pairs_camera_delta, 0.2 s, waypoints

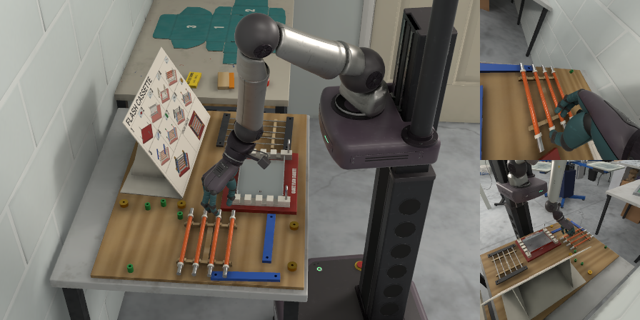R -50 127 1841, 4 76 65, -80 42 -44, 33, tips 15 22 124, 24 71 126, 6 70 126, -10 40 66, -21 39 60. Base. Camera 1345, -1 -78 -63

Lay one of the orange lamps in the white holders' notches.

position x=-27 y=+13 z=-15 rotation rx=-0.1 ry=+8.5 rz=+7.7 grip=+1 thumb thumb_x=+0 thumb_y=+0 thumb_z=+0 index index_x=+0 index_y=+0 index_z=+0 middle middle_x=+0 middle_y=+0 middle_z=+0 ring ring_x=+0 ring_y=+0 ring_z=+0 little little_x=+0 little_y=+0 little_z=+0 | base forward=+0 left=+0 turn_left=+0.0
